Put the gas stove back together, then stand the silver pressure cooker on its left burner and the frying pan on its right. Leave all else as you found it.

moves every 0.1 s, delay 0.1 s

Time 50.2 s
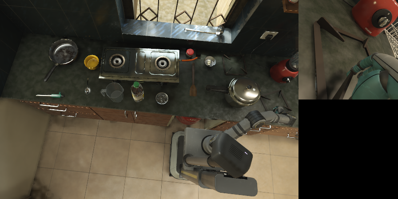C573 R738844334499600499548501587044t512498605i513573606m505537556e656768305

R500470501501499499500t502533498i501473496
R499473500
R499478501t503535498i503472496m500501499
R500486500t503536497i503471495
R500493500t503538497i502470495
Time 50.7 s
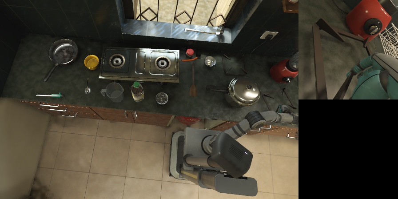C573 R738833335500600499548501588044t512499605i513572605m505537554e653765303

hold
Rt503540495i502469494m500500499
R500498501502500499500
hold
hold
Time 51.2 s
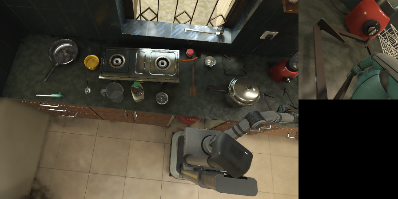C573 R738833335500600500548500588043t512499605i512571605m505538553e653765303

hold
R500494500e499496502
R500487500e499489502
R499478500e499480501
R499471500e499474499
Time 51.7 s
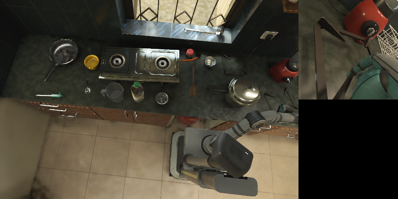C573 R738830335500600500548500588043t512499605i512571605m505538553e653762304

R500467500e499472498
R500469501e499473498
R500473500e500475499
R500475500e500475499
R500474500e500474499
